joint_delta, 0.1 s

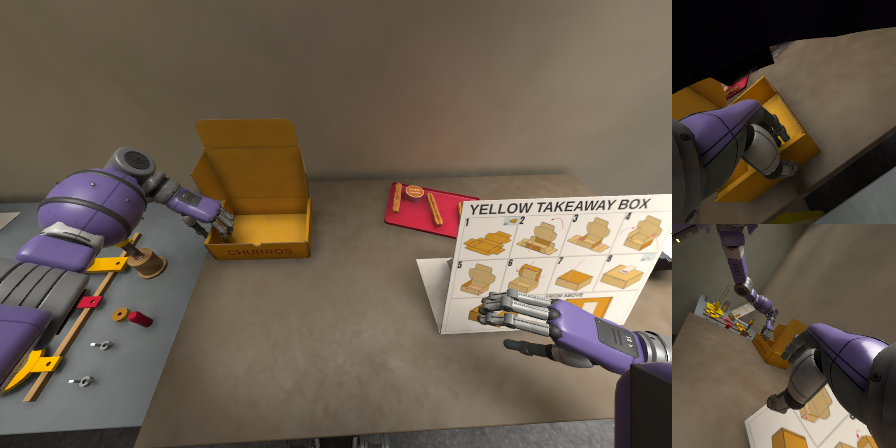R joints -24 34 42 123 125 -71 -82, 258 -269 929, 31 53 -79, 39 69 62, 62, tips 15 8 124, 21 85 125, 4 86 125, -12 86 122. L joints 72 39 -30 53 84 -96 -96, 528 317 842, 0 0 -100, 8 100 0, 32, tips 15 -23 125, 22 -70 125, 4 -70 125, -13 -71 122. Torso joints 440. Base. Head -1 50. Camera 160 -1 1319, 65 -1 -76, -1 -100 0

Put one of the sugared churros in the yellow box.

R500500500500500500500501t500500500i500500500m499500500 L503521514553512475546501t500500500i500500500m500501500r500500500
